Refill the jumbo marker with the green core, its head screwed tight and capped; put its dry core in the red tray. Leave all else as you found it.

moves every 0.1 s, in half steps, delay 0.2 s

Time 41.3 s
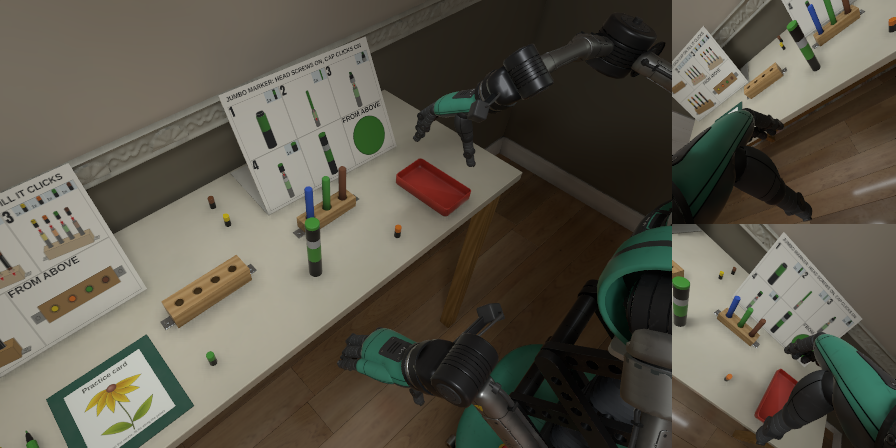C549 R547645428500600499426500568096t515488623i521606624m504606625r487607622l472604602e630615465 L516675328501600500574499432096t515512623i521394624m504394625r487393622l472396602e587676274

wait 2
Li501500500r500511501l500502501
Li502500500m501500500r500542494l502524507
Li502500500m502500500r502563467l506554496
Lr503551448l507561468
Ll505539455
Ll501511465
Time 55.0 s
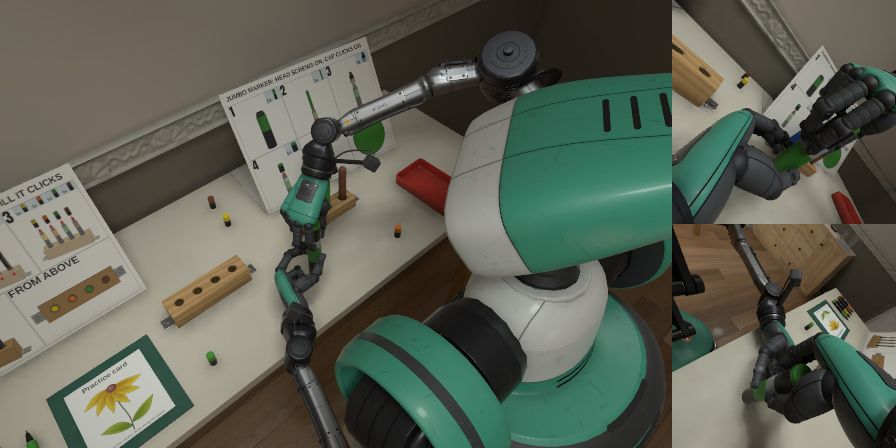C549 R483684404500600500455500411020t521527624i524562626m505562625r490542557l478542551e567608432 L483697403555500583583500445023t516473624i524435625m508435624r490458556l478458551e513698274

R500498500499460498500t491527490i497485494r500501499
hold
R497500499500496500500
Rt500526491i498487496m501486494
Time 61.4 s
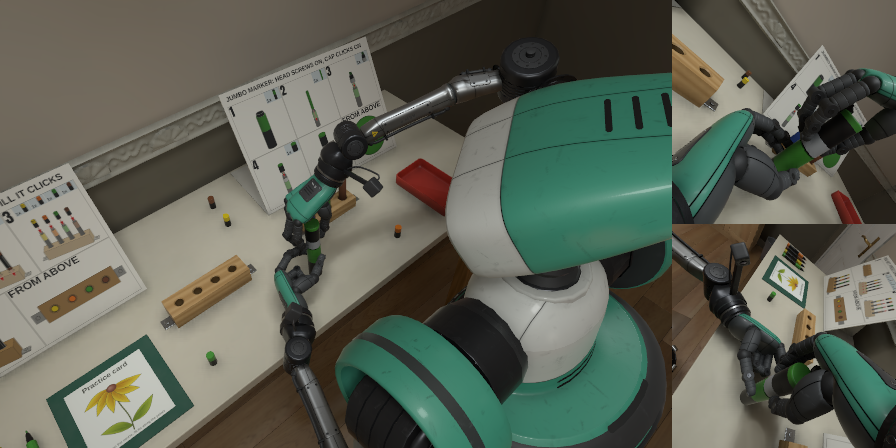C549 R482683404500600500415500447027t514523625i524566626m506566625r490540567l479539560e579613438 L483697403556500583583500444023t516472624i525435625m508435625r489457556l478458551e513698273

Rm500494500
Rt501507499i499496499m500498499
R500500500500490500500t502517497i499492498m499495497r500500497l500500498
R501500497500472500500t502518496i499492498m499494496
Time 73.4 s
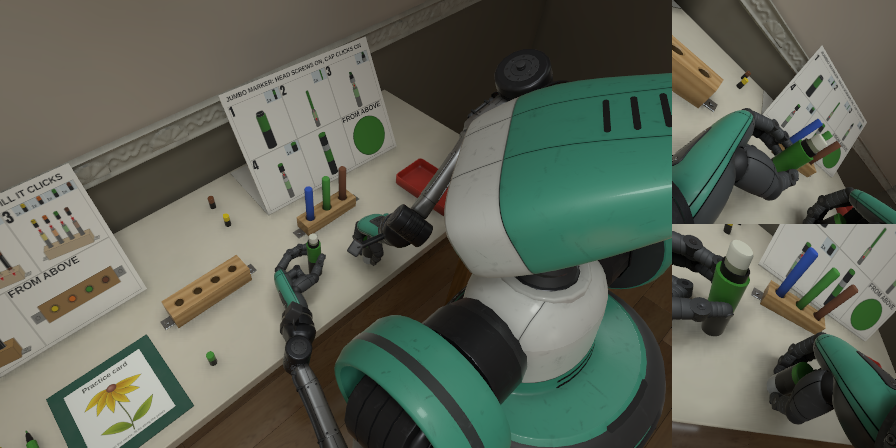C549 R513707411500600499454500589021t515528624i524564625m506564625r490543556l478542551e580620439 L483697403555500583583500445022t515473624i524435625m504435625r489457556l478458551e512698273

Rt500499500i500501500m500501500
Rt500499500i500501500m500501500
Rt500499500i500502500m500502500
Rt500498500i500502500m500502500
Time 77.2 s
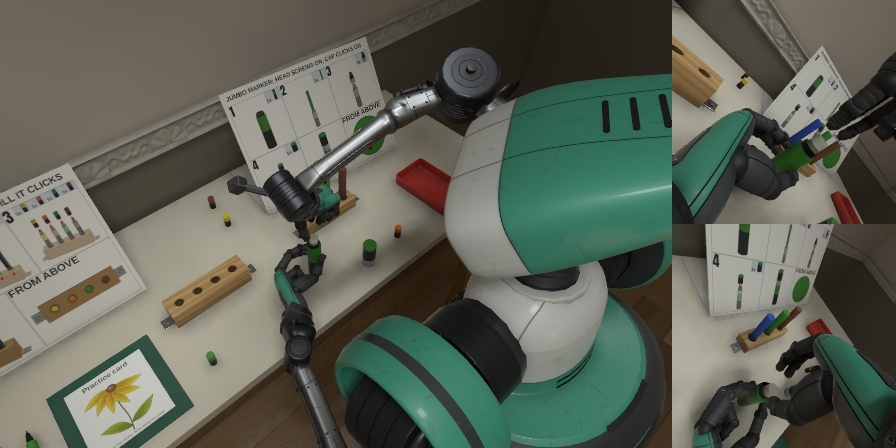C549 R482676404500600500533500594033t515523624i523571625m506570625r490540566l479539560e546606417 L483697403555500583583500445023t514473624i523436625m505435625r489457556l478458551e512698273

R500526500t500503500i500498500m500497500
R500516500t500505500i500496500m500495500
Ri500496500m500494500
Rt500504500i500496500m500494500
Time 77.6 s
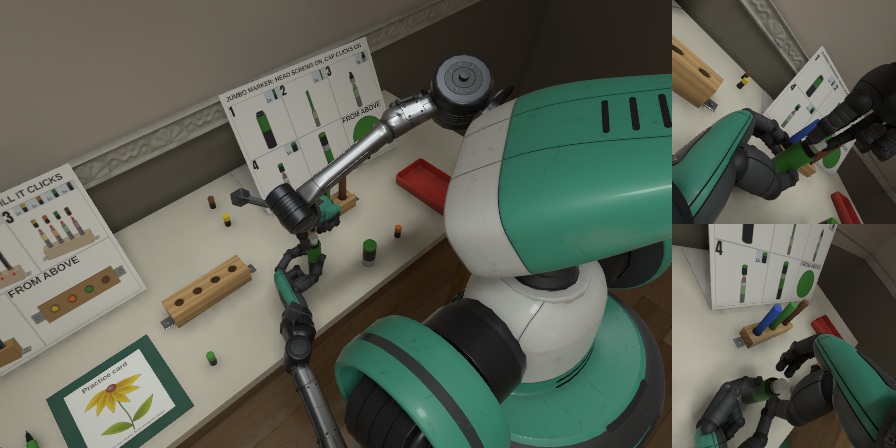C549 R482682404500600500533500594032t515523624i523571625m506570626r490540566l479539560e545609417 L483697403555500583583500445023t514473624i523436625m505436625r489457556l478458551e512698273

Rt500504500i500496500m500494500
Rt500504500i500496500m500494500
Rt500504500i500495500m500497500
Rt500504500i500495500m500500499
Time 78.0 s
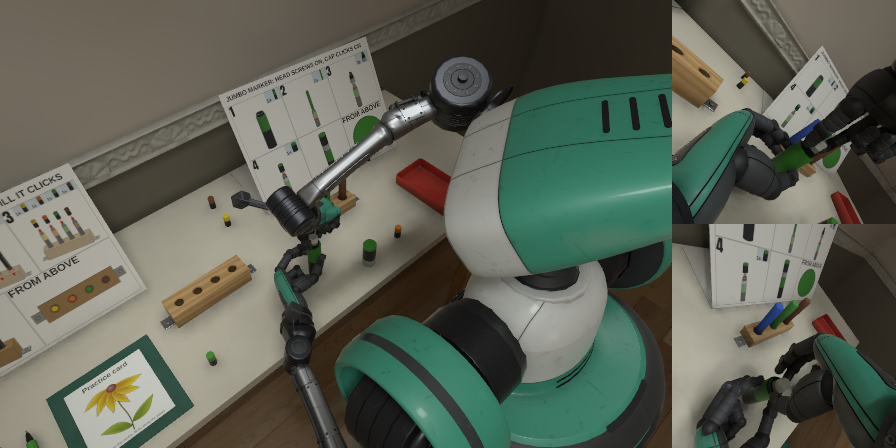C549 R482683404500600500533500594020t515529624i523565625m506562626r490540566l479539560e545609417 L483697403555500583583500445023t514473624i523436625m505436625r489457556l478458551e512698273

Rt500499500i500495500
Ri500495500
Ri500495500
R500490500i500495500
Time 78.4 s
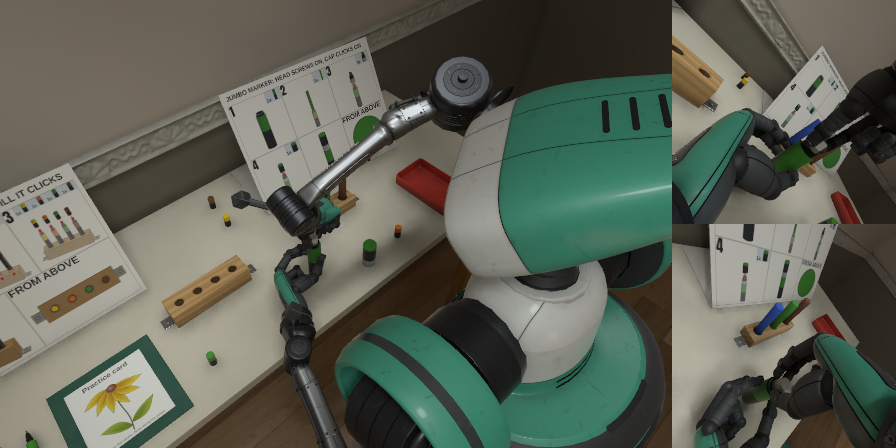C549 R482683404500600500533500594014t515532624i523560625m506562626r490540566l479539560e545609417 L483697403555500583583500445023t514473624i523436625m505436625r489457556l478458551e512698273

R500474500t500501500i500498500
R500454500500504500500t500506499i499498499m500498499r500500499l500500499
R501438502500508500500t501511497i499496497m500495498r500500497l500500497 Lt501461483
R501420502500512500500t501509498i499496498l501500497e511454488
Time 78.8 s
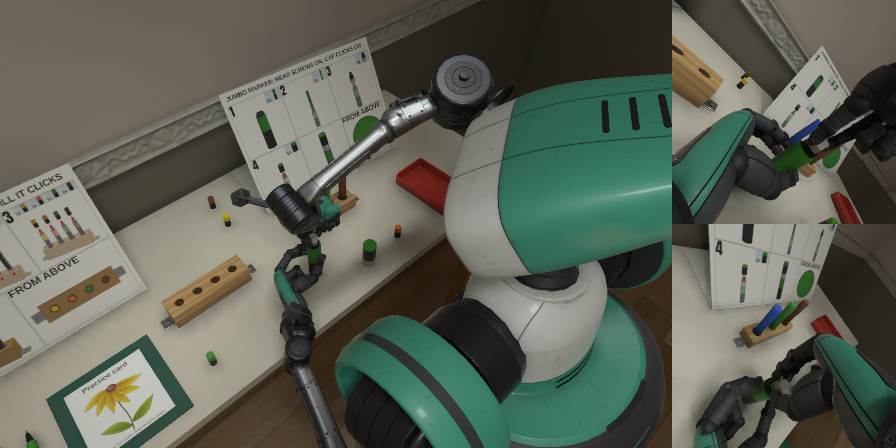C549 R482681404500600500533500594014t515530624i524556626m506562625r490540566l479539560e545608417 L483697403555500583583500445023t514473624i523436625m505436624r489457556l478458551e512698273

R501404502500512500500r500500497e513434477
R503394503500512500500i499496499r500500497l501501497e517422467
R509394510502512499500e525422467
R531418530503512501500t500507498r500500497e542432486
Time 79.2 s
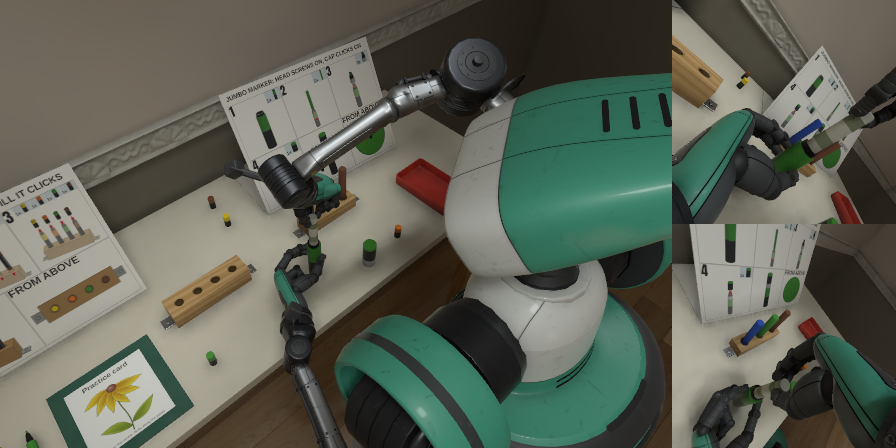C549 R483665404499600500540500592010t515533624i524555625m507561625r490540563l479539557e548599414 L483697403555500583583500445023t514473624i523436625m505436624r489457556l478458551e512698273

R562460560506512504500r500500497l500500498e566454522
R584494582509512508500e586474550
R591510590509512510500t500508498r500501497l500500498e593472541
R593514590509512510500t501509497i499495498m499495498l500501498e597474531
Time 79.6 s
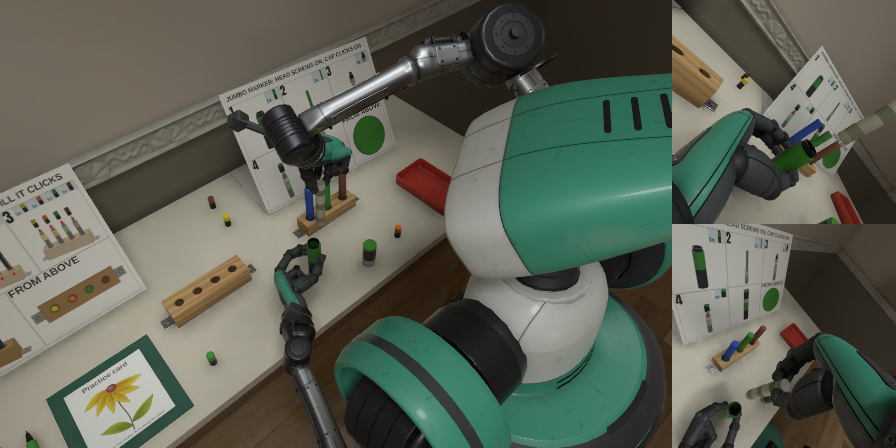C549 R489648410498600502547499588010t515533624i523555625m507561625r490540560l479540554e557585412 L483697403556500583583500444023t514473624i523436625m505436625r489457556l478458551e512698273

R591514586509514508500t501511497m499494498e595488534
R591514586507514508500r499501499e597506540
R590514588507512508500t501511497i499494498m500494498l500501499e600520541
R590516588509512510500r499501499
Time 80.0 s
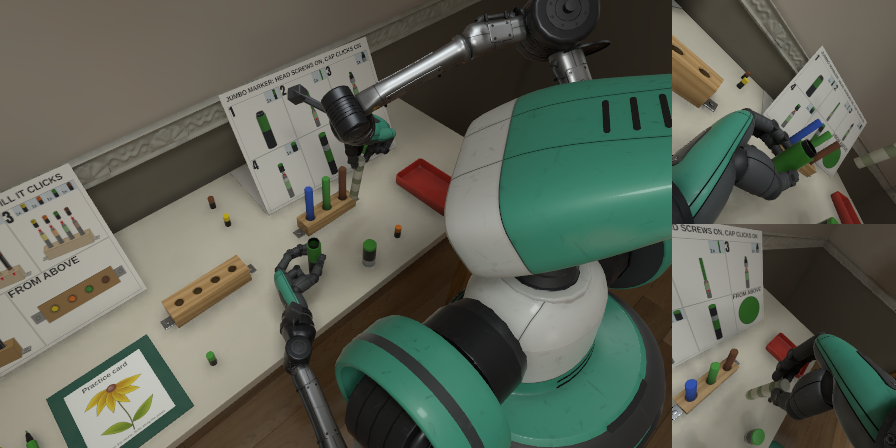C549 R508651428491599509555497583009t515533624i523555625m506561625r490541557l479541552e577581421 L483697403555500583583500445023t514473624i523436625m505436625r489457556l478458551e512698273

R589514586509512510500r500502499
R589512584508512510500e607546526
R589514586508512510500e609564523
R587520585508512510500e603580519
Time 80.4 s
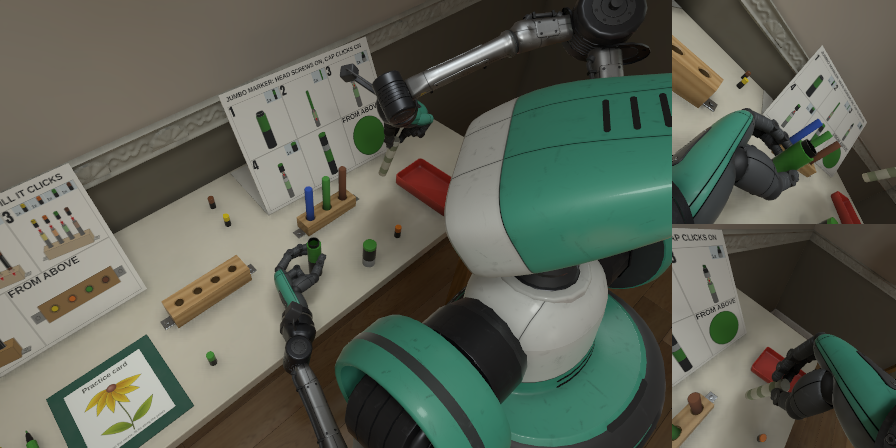C549 R527654447484597516562497578009t515533624i524554625m506561625r490542556l478542551e599586428 L483697403555500583583500445023t514473624i523436625m505436624r489457556l478458551e512698273

R581530581508512510500e594588511
R568544566506512506500e571580506
R547560546504512505500e540568506
R525564525503510503500e521554508
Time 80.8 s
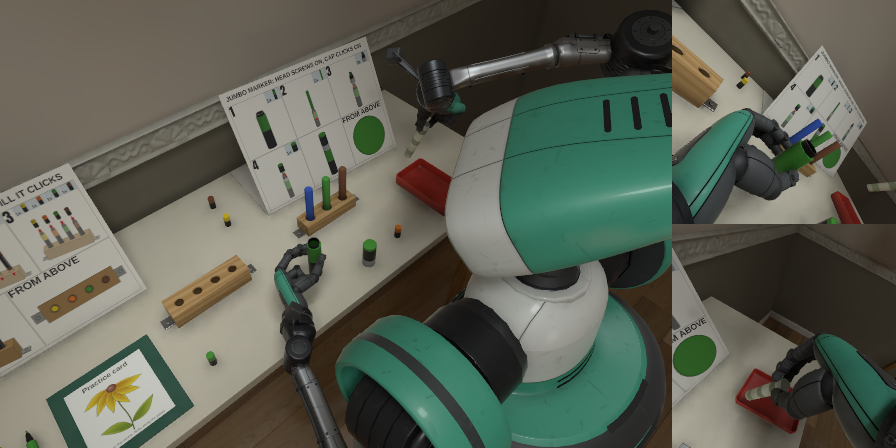C549 R545658464478595522569499573009t515533624i524554625m506561625r490543556l478542551e621602432 L483697403555500583583500445023t514473624i523436625m505436624r489457556l478458551e512698273

R511558513503506501500
R504538505
R500518500501502502500
hold
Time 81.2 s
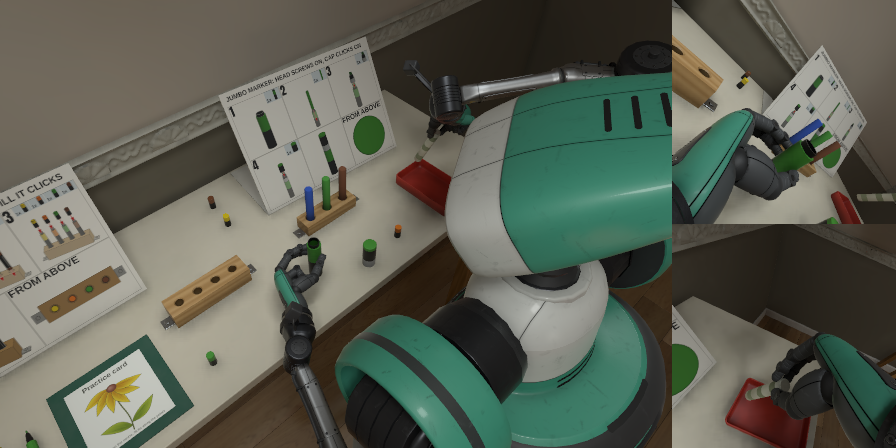C549 R552671471477594525573500568009t515533624i524554625m506561625r490543556l478542551e627613433 L483697403555500583583500445023t514473624i523436625m505436624r489457556l478458551e512698273

hold
hold
R496518501t500511496i499496498m500493497
R494536500
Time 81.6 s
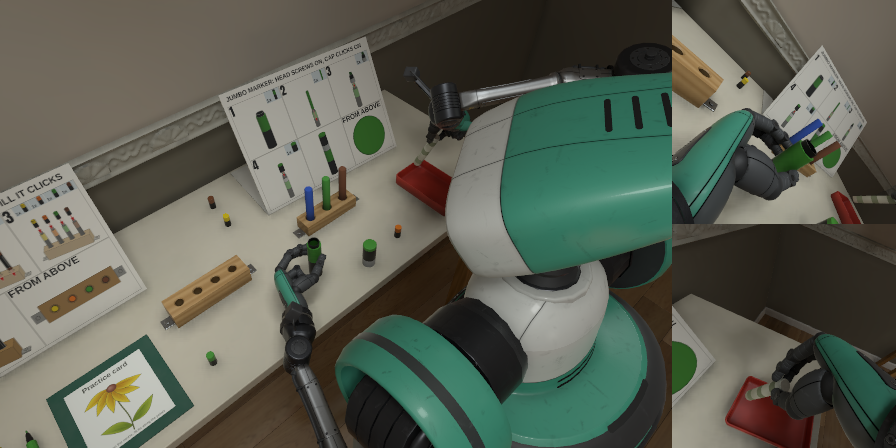C549 R552673471477594525574500567009t515533624i524554625m506561625r490543556l478542551e627614433 L483697403555500583583500445023t514473624i523436625m505436624r489457556l478458551e512698273

R491546499e487520511
R491546499500498500500
R495540497t500507498i499497499m499495498
R501530496
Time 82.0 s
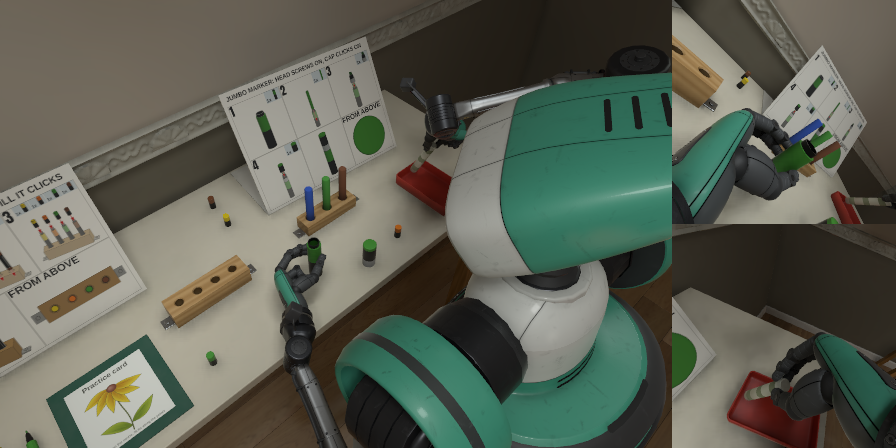C549 R551680471477594525574500567009t515533624i524555625m507561625r490543556l478542551e625616435 L483697403555500583583500445023t514473624i523436625m505436624r489457556l478458551e512698273

R514524485i500498500
R525524473
R531532467497500497500t500509498i499497499e528528491
R532536468494500496500t500510497i499496498m500494497
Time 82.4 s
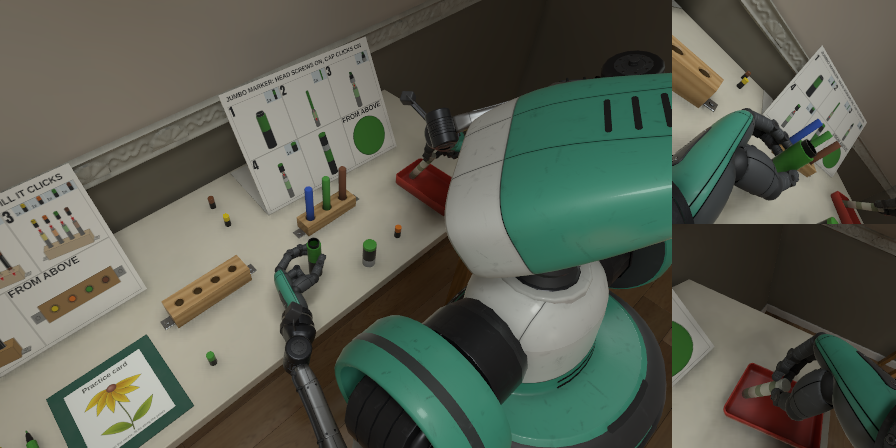C549 R553686469477594525574500568009t515533624i524555625m506560625r490543556l478542551e625618435 L483697403555500583583500445023t514473624i523436625m505436624r489457556l478458551e512698273

R529542472494500494500t500510497i499496499m500493497
R525544473494500494500t501511497
R522546476491500492500
R515546482491500492500t501512497m500492497
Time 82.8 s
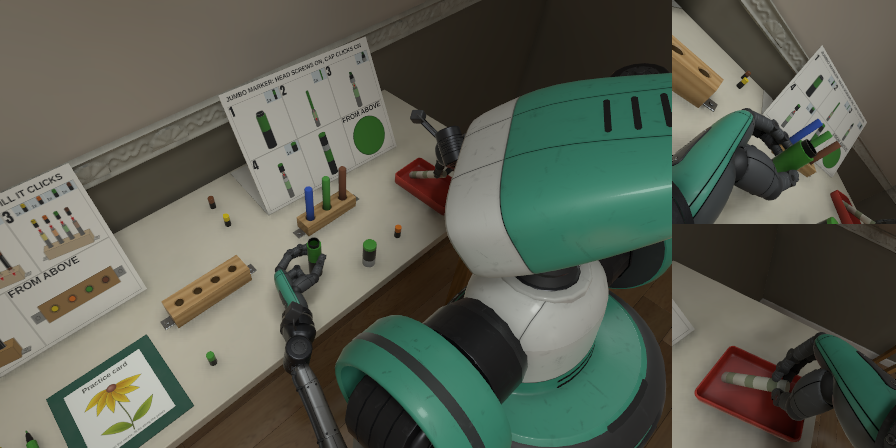C549 R558693463479595523573500568009t514533624i524554625m506561625r490543556l478542551e630623434 L483697403555500583583500445023t514473624i523436625m505436624r489457556l478458551e512698273

R509542489494500494500m500492497e493516504
R506536494494500496500t501504499i500498499m500498499
R505532496494500496500t501502500i499496499m500500501r500500501l500500501
R503528497t501503499
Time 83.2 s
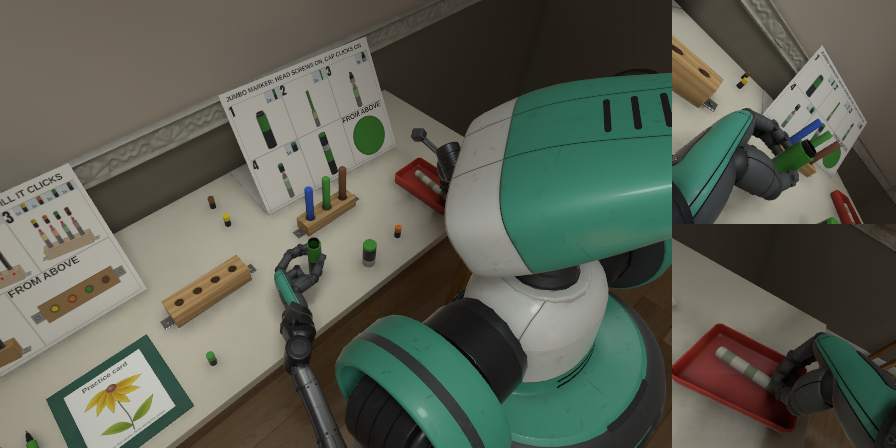C549 R562703458484597518573500568000t515542622i523552625m506553622r490543556l478542551e629626434 L483697403555500583583500445023t514473624i523436625m505436624r489457556l478458551e512698273

R503520495497500497500t500498500i500502500m500504502r500498502l501499502
Rt500490502i501511501m501512504r500499504l501499503
Rt500484502i502515501m501517504r500499505l500499505
Rt500485502i502516501m501518505r500499504l500499503
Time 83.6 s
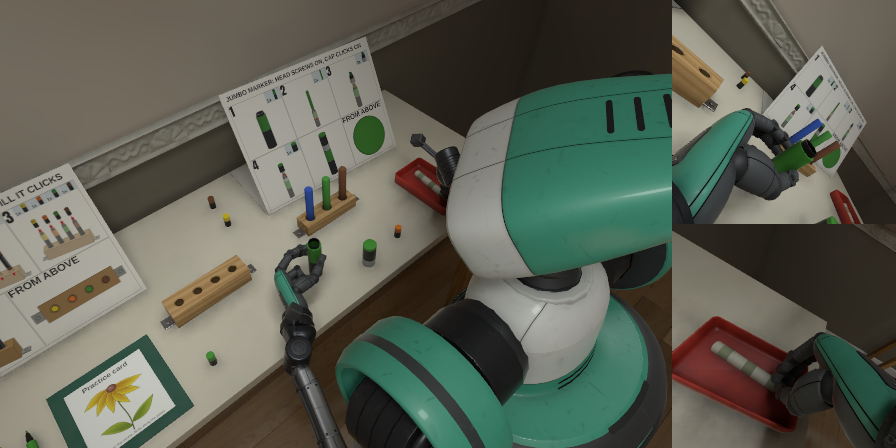C549 R563706458486598516574499568000t515541622i523553625m506552621r490542557l478541552e628627435 L483697403555500583583500445023t514473624i523436625m505436625r489457556l478458551e512698273

Ri500511500m500520507l500499502
Ri499505500m500521508r500500502l500500502
R499512503i499501500m500515506r500500502l500500502
R497498503t500498500i499500500m500501500r500500502
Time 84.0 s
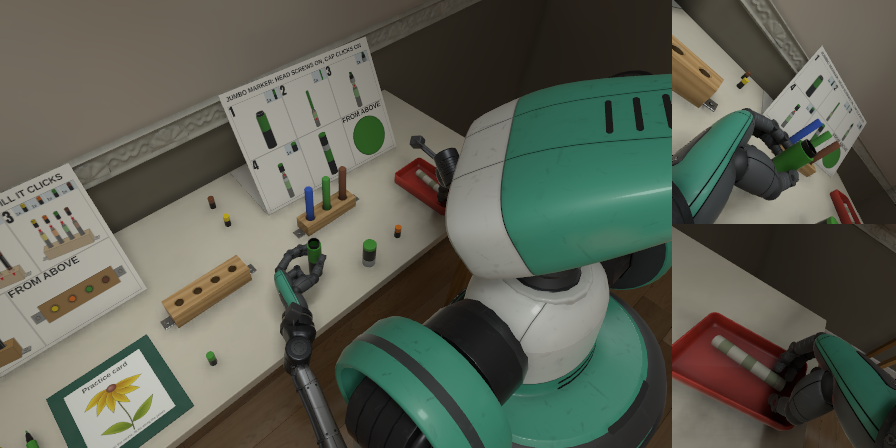C549 R563707457487598515574500568029t515525624i525570625m506569624r490541562l478540556e628627435 L483697403555500583583500445023t514473624i523436625m505436625r489457556l478458551e512698273

R498476501500498500500m500495499r500500502l501500501 Lt501461482m501519491
R500452500500496500500t500499500r500500502
R500428500499492496500
R498410501498488494500m500498500r500499501l500499501 Li497521491m498517492
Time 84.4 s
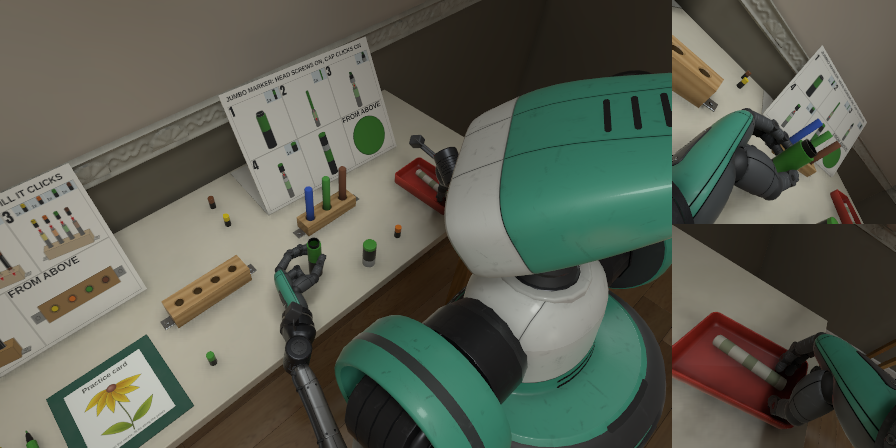C549 R563705458486598515573500568033t515523624i523570625m506573626r490541565l478540558e628627435 L483697403555500583583500445023t514473624i523436625m507436624r489457556l478458551e512698273

R492400501497486492500
R485398499496484493500
R463406497496484493500
R441418492497484492500e451458523
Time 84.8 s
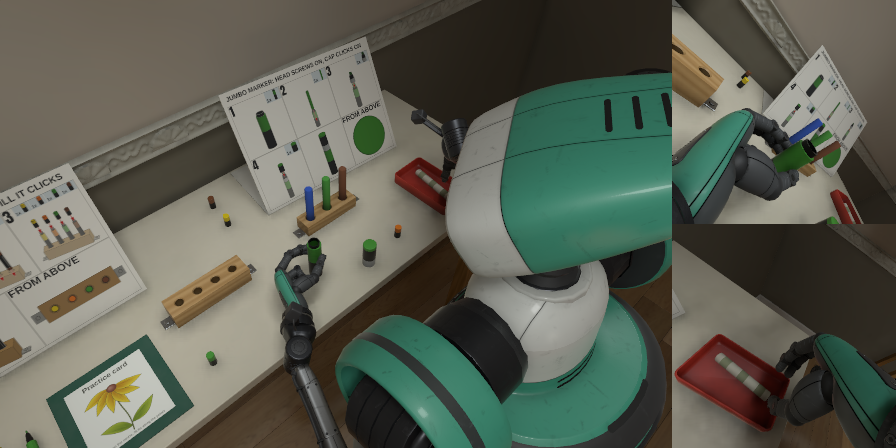C549 R562686457489599512567498575032t515523624i523570625m506570626r490540566l478539559e633624432 L483697403555500583583500445023t515473624i522436625m507435625r489457556l478458551e512698273

R412442487497484492500e415450530
R391466483496484493500e392448531
R382490480496484493500
R379500479496484495500
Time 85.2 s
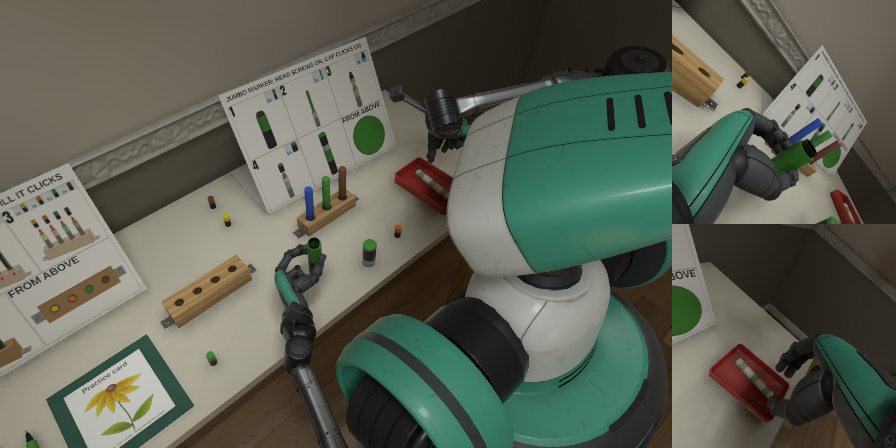C549 R551671456492599509558497581032t515523624i523570625m506570626r490540566l478539559e624616435 L483697403555500583583500445023t514473624i522436625m507435625r489457556l478458551e512697273

R379508479496484495500
R380508481494484496500
R380506481495484497500
R380508481495484497500 Li498520492m498518492
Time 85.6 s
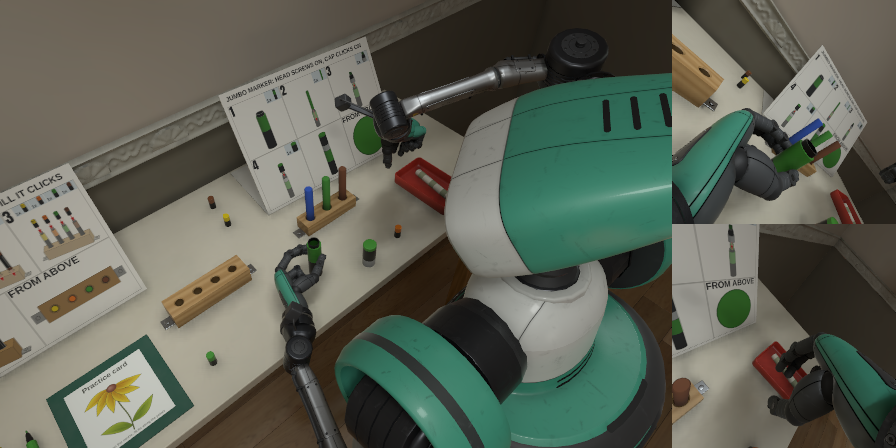C549 R523671451497600505547497588032t515523624i523570625m506570626r490540566l478539559e598610439 L483697403555500583583500445023t515473624i522436625m507435625r489457556l478458551e512698273

R384508481497484497500
R393506483497486497500
R413504486497490499500 Lm499519491
R438504491498494501500
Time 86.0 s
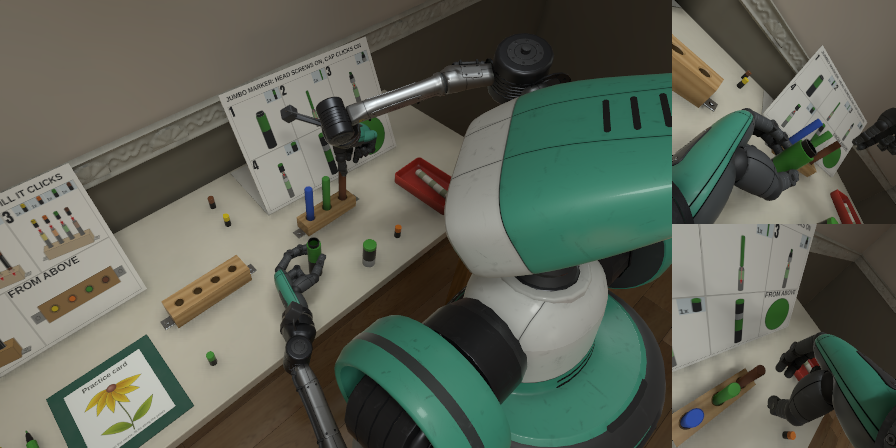C549 R499672446500600501537499593032t515523624i523570625m506570626r490540566l478539559e575611436 L483697403555500583583500445023t514473624i522436625m506435625r489457556l478458551e512698273

R470504497501496502500
R490502501
hold
hold
